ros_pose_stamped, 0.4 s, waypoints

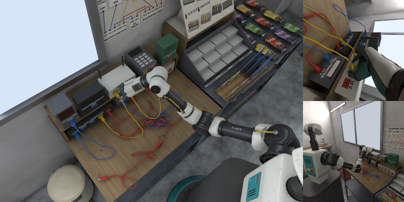R 699 -302 1003, 62 -32 -72, 44 90 -3, 17, tips 15 24 124, 15 69 126, 7 43 71, -10 42 63, -21 39 57. Base. Camera 398 256 1967, 14 -49 -86, -94 -35 5
pose: {position: {x: 0.6987, y: -0.3023, z: 1.0026}, orientation: {x: 0.202, y: 0.905, z: -0.098, w: 0.362}}
gripper: {position: 0.0169}
thumb: {thumb_x: 0.0151, thumb_y: 0.0244, thumb_z: 0.1239}
index: {index_x: 0.0152, index_y: 0.0693, index_z: 0.1256}
middle: {middle_x: 0.0065, middle_y: 0.0433, middle_z: 0.0709}
ring: {ring_x: -0.0101, ring_y: 0.0419, ring_z: 0.0630}
little: {little_x: -0.0213, little_y: 0.0391, little_z: 0.0568}
base: {forward: 0.0000, left: 0.0000, turn_left: 0.000}

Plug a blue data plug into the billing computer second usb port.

pose: {position: {x: 0.6511, y: -0.2906, z: 1.0315}, orientation: {x: 0.210, y: 0.902, z: -0.101, w: 0.362}}
gripper: {position: 0.0167}
thumb: {thumb_x: 0.0149, thumb_y: 0.0245, thumb_z: 0.1239}
index: {index_x: 0.0151, index_y: 0.0689, index_z: 0.1255}
middle: {middle_x: 0.0066, middle_y: 0.0431, middle_z: 0.0737}
ring: {ring_x: -0.0099, ring_y: 0.0405, ring_z: 0.0652}
little: {little_x: -0.0215, little_y: 0.0390, little_z: 0.0597}
base: {forward: 0.0002, left: -0.0002, turn_left: -0.001}
